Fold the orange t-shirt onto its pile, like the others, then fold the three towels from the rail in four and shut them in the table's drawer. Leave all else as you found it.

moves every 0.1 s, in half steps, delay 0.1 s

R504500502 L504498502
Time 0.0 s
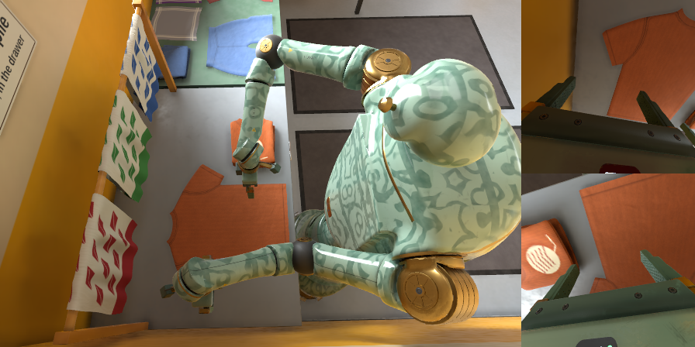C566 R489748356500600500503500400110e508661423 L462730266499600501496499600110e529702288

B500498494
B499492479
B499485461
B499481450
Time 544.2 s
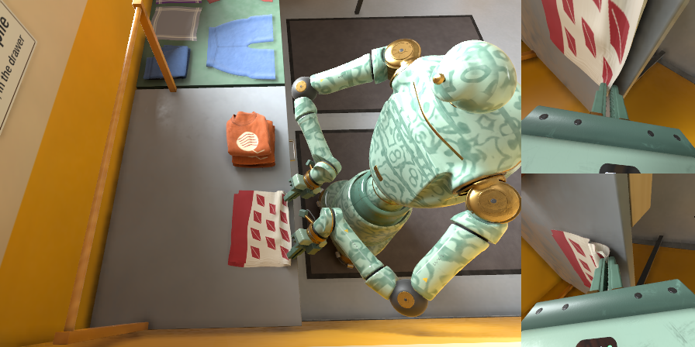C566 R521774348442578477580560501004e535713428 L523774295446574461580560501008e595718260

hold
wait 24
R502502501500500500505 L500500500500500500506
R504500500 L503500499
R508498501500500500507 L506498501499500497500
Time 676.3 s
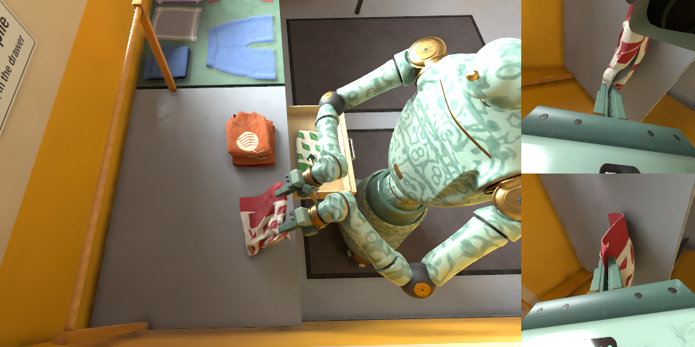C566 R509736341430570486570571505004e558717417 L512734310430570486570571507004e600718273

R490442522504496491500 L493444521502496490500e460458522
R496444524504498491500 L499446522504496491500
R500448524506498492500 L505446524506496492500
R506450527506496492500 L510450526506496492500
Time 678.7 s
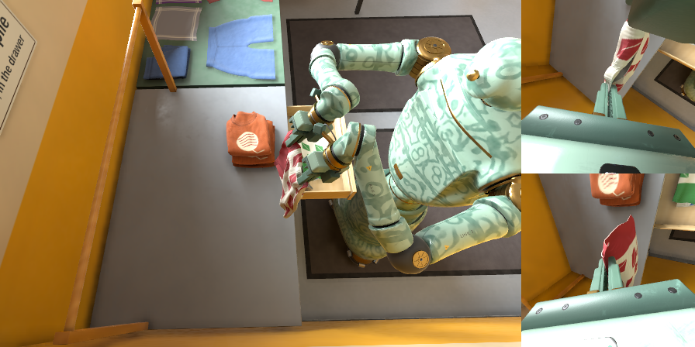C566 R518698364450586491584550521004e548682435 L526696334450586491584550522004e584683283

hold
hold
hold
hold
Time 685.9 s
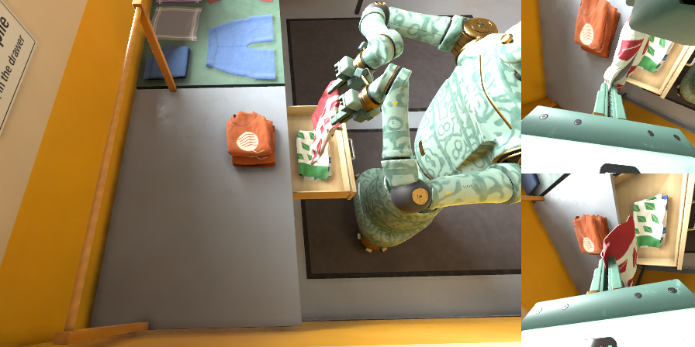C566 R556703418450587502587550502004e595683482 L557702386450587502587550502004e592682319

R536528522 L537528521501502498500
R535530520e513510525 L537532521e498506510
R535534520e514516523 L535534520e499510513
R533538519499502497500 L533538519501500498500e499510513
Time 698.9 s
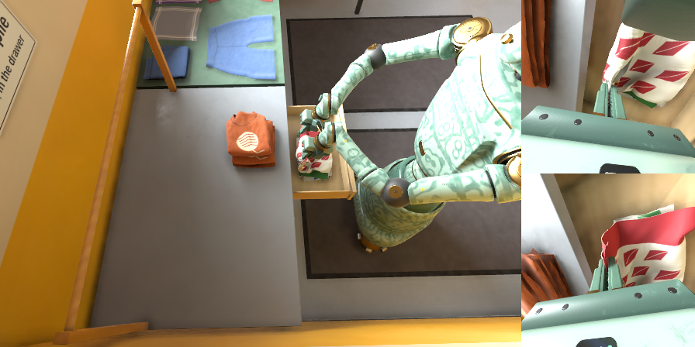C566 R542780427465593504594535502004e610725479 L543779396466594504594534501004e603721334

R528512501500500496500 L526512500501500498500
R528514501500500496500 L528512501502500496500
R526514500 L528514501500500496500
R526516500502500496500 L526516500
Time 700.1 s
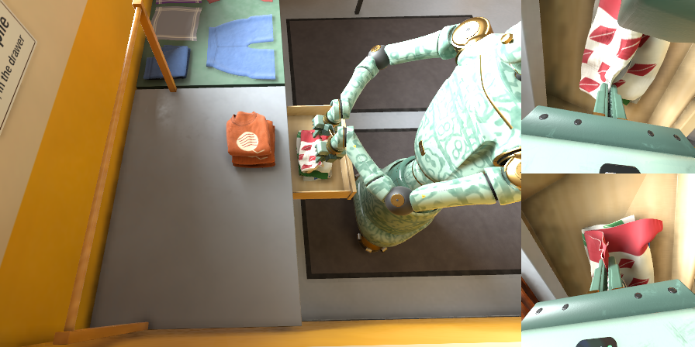C566 R558789428471596505596529501004e616730483 L558788396472596504596528502004e607728330

R513516501501500498500 L513516501
R511516500 L512516499501500498500
R509516500 L510516498
R508512501 L509512500
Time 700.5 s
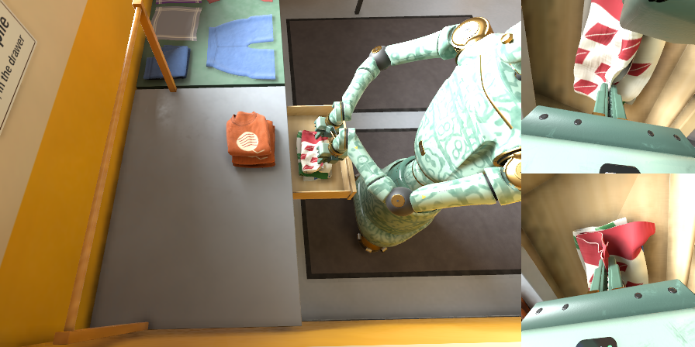C566 R560792428472596505596528501004e617731483 L561791396473596505596527502004e609730330

R504508500 L504508502
L502504501
R500502500
hold
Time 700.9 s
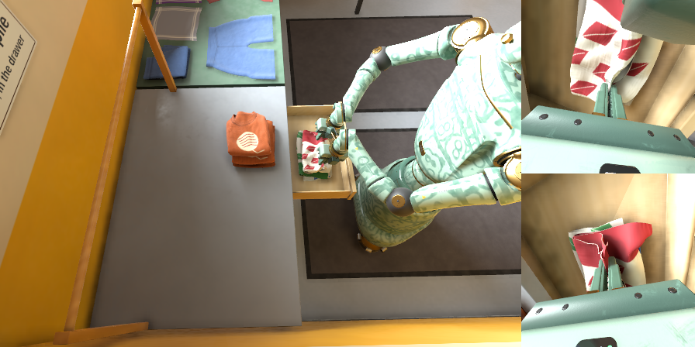C566 R561793428472596505596528501004e618731483 L562792396473596505596527502004e609730330

hold
hold
hold
hold
hold
hold
hold
hold
hold
hold
L500502500
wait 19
R509500500499500497500 L504504500501500498500
R518500499498498495510 L509506500499500497510
R518502499501498494505 L511506500500500496505
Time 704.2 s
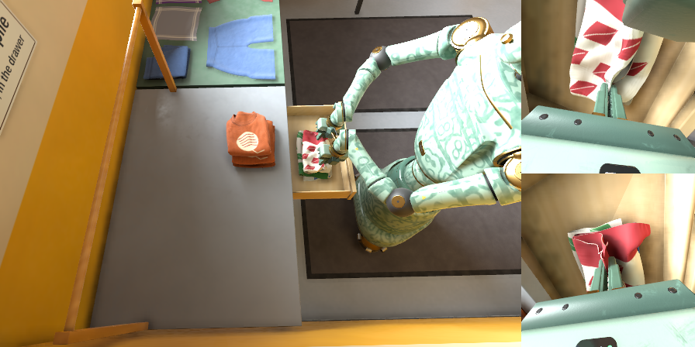C566 R563793428474596504596526502014e618731484 L562793396474596505597526502006e609730330

R514504502501500494500 L513506501500500496508
R515502500500500496506 L516504498500500496500
R522502501500500496508 L522502499500500496503
R526502500501500494500 L525502502501500494500
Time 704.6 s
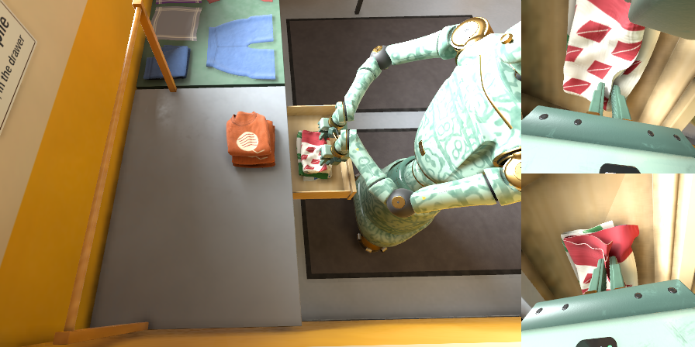C566 R566793428477597504597523502008e619731484 L566793396477597505597523502016e610731329

R528502501501500492500 L528502501501500492500
R529502499501500492500 L528502501501500492500
R529500499501500494500 L526500500501500494500
R525496502500500496500 L526496500500500496500
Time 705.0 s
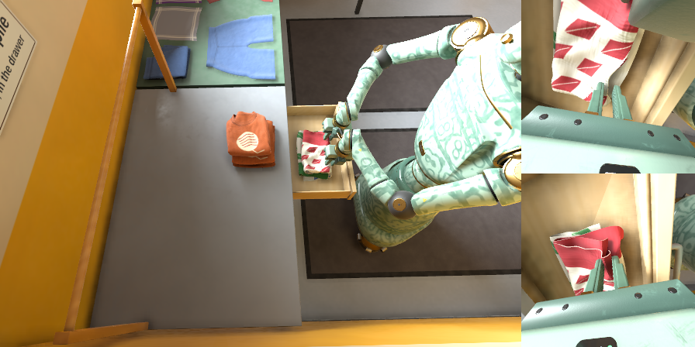C566 R573793428483598505599517502016e620731486 L572793396483598505598517502016e611732328

R523492501500500496500 L523492501498500495500
R516486503496500498500 L518486499496500498500
R509478504495500502500 L510476498493500501503
R508470508493498506500 L504466495492498503500
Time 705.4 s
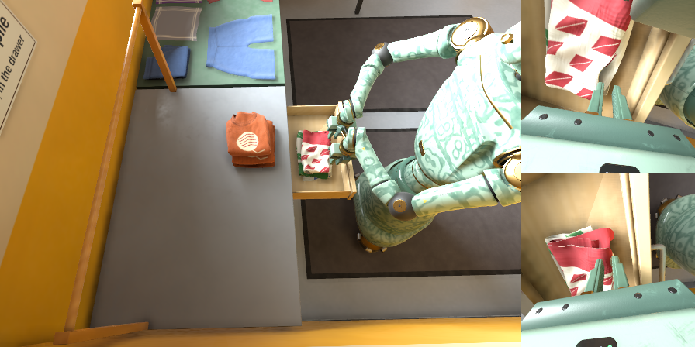C566 R576789428483599503599517502016e621730489 L575789396484599503599516501019e610732327

R508464512493498510497 L502458495494498504500
R510462517495500511500 L502454490496500505500
R511462520499500513500 L499452488499500506500
R510464522501500513500 L495454487499500506500
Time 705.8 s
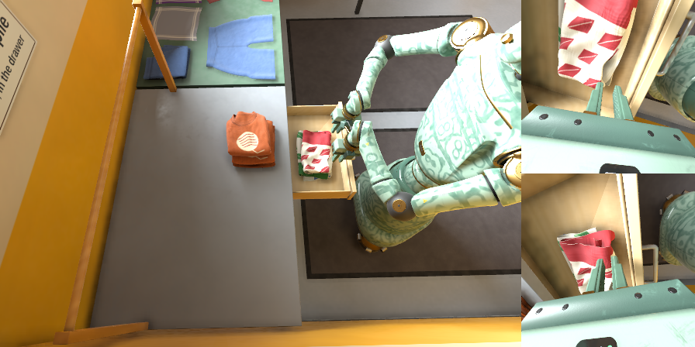C566 R578781432475597499597525502013e624727496 L575779394480598500598520502019e608728325

R507468523501500513500 L494458484500500504500
R507472523500500511500 L493464486500500504500
R506480520499500508500 L495472487
R504490511 L497486492
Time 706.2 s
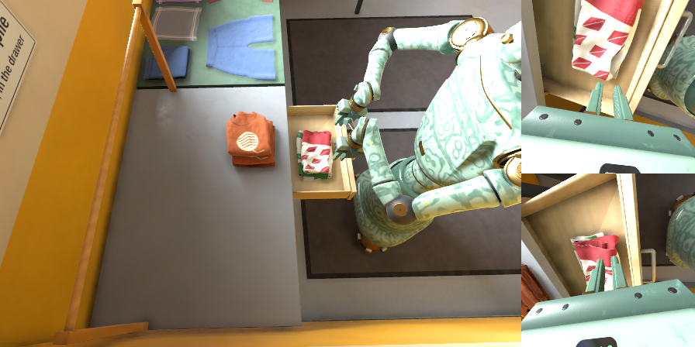C566 R579774436467594499594533502013e628724502 L574771391476597500597524502019e606725322

hold
R500502500 L500502500
hold
hold
hold
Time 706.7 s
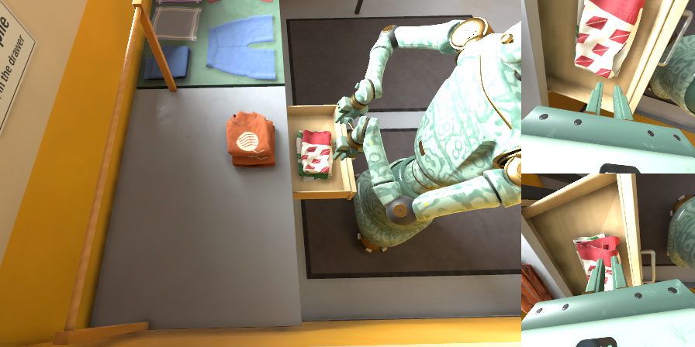C566 R579774437467594499594533502013e628723503 L574770390476597500597524502019e605724321

hold
L502504501
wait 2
L500502500
hold
R502502501501500503503 L502498496499500502507
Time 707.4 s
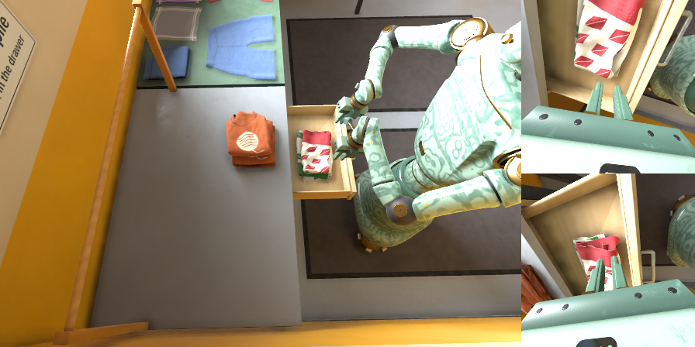C566 R579774437467594499594533502013e628723503 L574770391476597500597524502021e605724321

R507502503500500504500 L503492488498500504500
R511502505499500506494 L506486481500500504508
R512502507500500509500 L507482475500500504500
R516504509500500509500 L506478472499500506510
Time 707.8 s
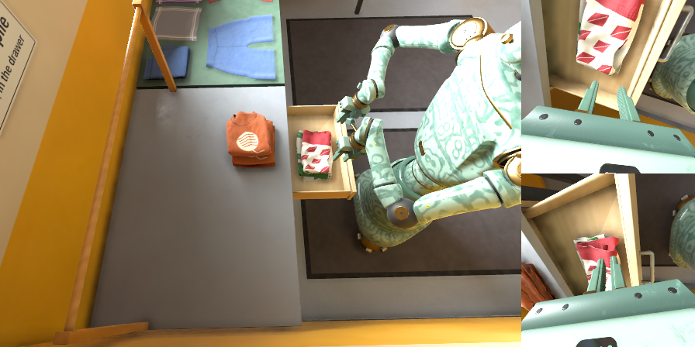C566 R581774438462593499593538502010e630723505 L575767387474596500596526501035e605723317

R518504510500500511500 L507476468499500506500
R518502510500502511500 L510474467499500506511
R518502510501502512500 L511474465499498506500
R518502508501500512503 L509474465499498506510
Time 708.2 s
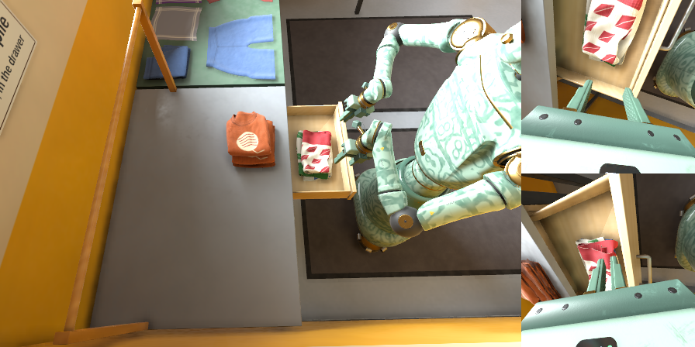C566 R585774440455589499589545501010e635724507 L577761380468595499595532502056e605721310

R520504509500500511500 L509476465499500506500
R518504510500500511494 L508476466499500506509
R516502509500500511500 L508478471499500506500
R515502506500500509500 L507482475500500504506
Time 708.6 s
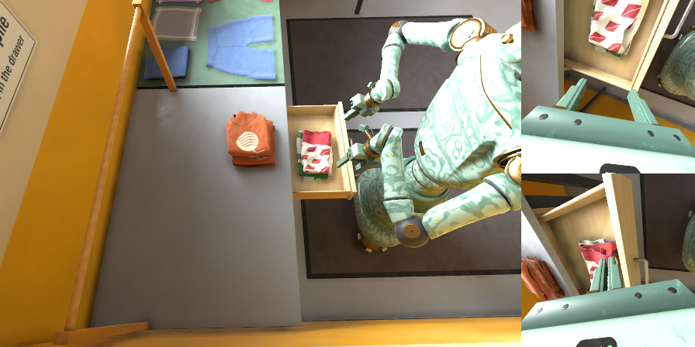C566 R589774442448585499585552501004e640723510 L579755373464593500593536502074e606717302

R513502506499500506500 L505486478498500504500
R509502504500500504500 L503490484
R504502502
hold
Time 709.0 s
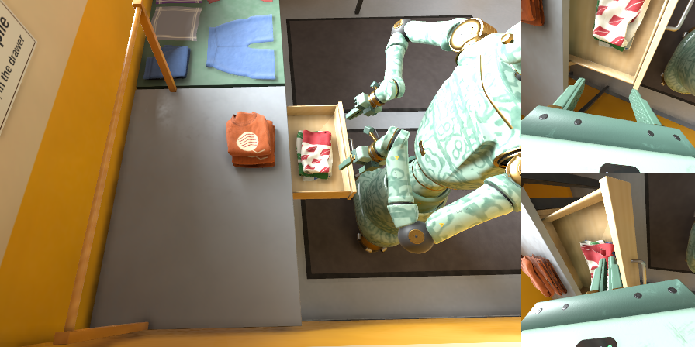C566 R591774442445584499584555501004e642723511 L579753369462593499593538502080e607715299

hold
hold
R509504504500500504500
R519506506500500511505
R525510507500500515505
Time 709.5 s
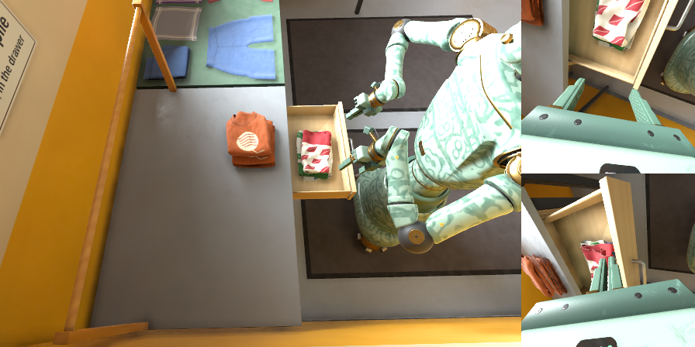C566 R592774443443582499582557502004e644723512 L579753369462593499593538502080e607715299

R527516508500500515491
R525520507499500517500
R524526506500500520500
R517530505499500522500
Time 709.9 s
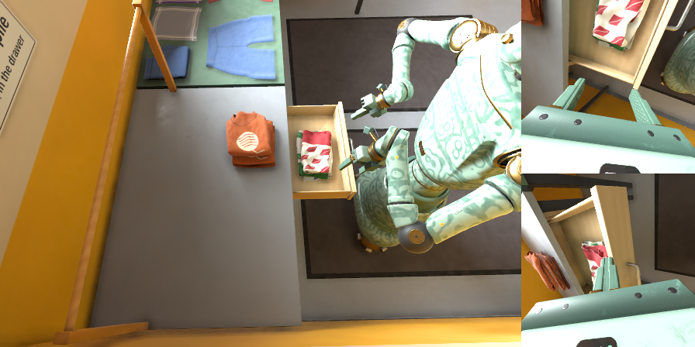C566 R597777444433575499575567501000e651724514 L579753369462593499593538502080e607715299

R512534503499500522500
R508538501499500517500
R502540501500500511500
R497544501499500506500
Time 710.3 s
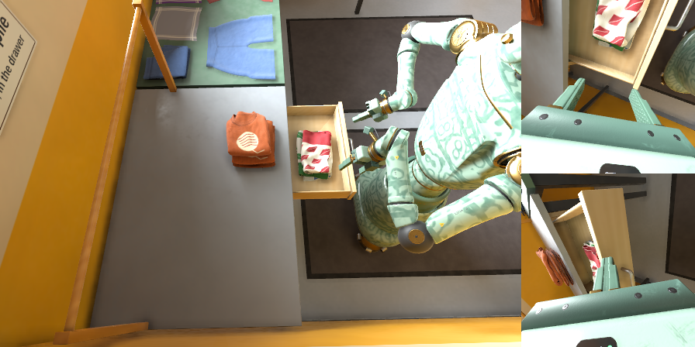C566 R599785445423564499564577501000e655727512 L579753369462593499593538502080e607715299

R496546500500500504500
R494544499500500504500
R494538499
R487522499499500502500e487504494
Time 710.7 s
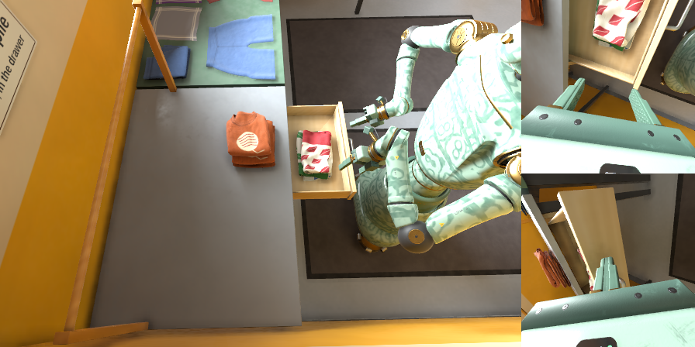C566 R598794445421562499562579501000e655731509 L579753369462593499593538502080e606715299

R480508500
R476502500
R476502500
R472502499
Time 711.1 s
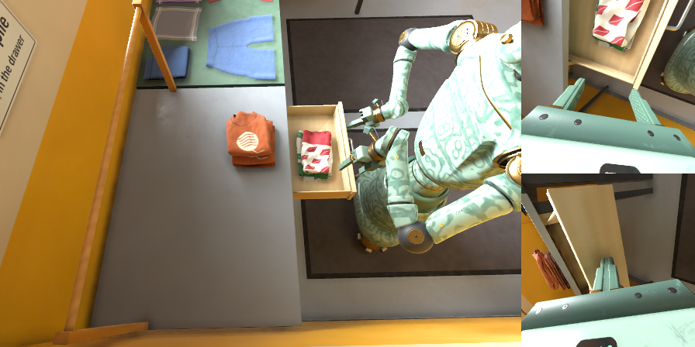C566 R594795445421561499561579501000e652731508 L579753369462593499593538502080e606715299

R468500499
R461500498
R457500499
R454500500
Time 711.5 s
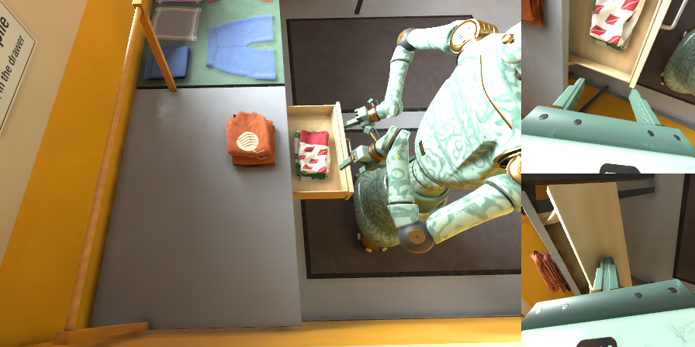C566 R588795445422562498562578501000e649731507 L580752370462593499593538501080e606715300

R452500499
R450500500 L500502500
R448500499
R446500498e470496489
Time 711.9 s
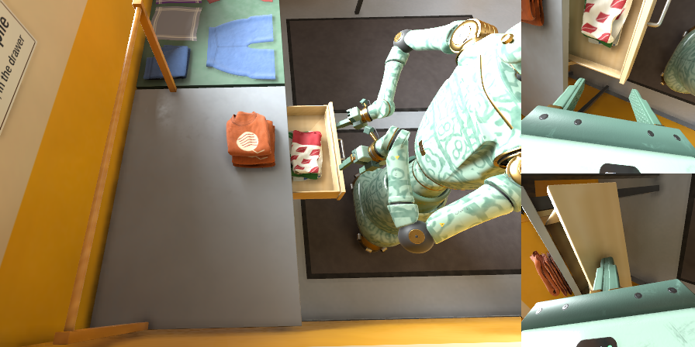C566 R579795444422562498562578501000e645731506 L580752370462593499593538502080e606715299

R446500498e470494489
R445500500e472496490
R445500500e473498488
R445500500e473498488
